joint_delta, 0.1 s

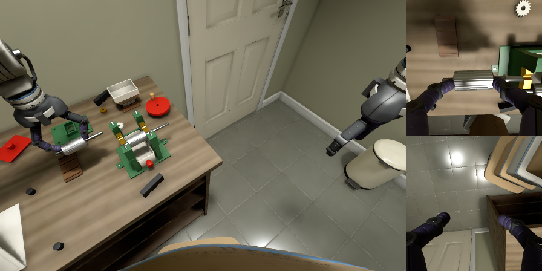R joints 148 54 -126 137 -76 30 56, 271 -335 256, 0 0 -100, -35 94 0, 69, tips 0 -43 146, 0 42 147. L joints 113 36 -119 95 -73 16 -94, 421 310 163, 1 0 -100, 49 -87 0, 52, tips 0 33 145, 0 -35 146. Torso joints 596. Base. Camera 90 -9 577, 59 -7 -80, -13 -99 0

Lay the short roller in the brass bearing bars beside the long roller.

R503500501499499503499499i500500500 L544434511536503543593485t500467488i500547481 T498 B500500500
